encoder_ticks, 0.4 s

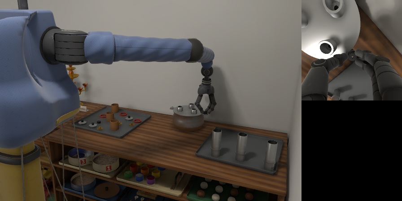R joints 85 43 -100 54 -76 4 151, 929 -560 139, 1 -1 -100, 66 -75 1, 19, tips 0 -22 176, 15 18 178, -15 21 178. Torso joints 822. Base. Camera -838 -1066 823, 84 43 -32, 46 -89 -1
3010,2533,911,2661,1182,2094,3767,19,0,-22,176,15,18,178,-15,21,178,822,0,0,2048

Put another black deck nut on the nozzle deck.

3069,2547,851,2736,1184,2123,3804,49,0,-36,177,15,36,178,-15,36,178,825,0,0,2048
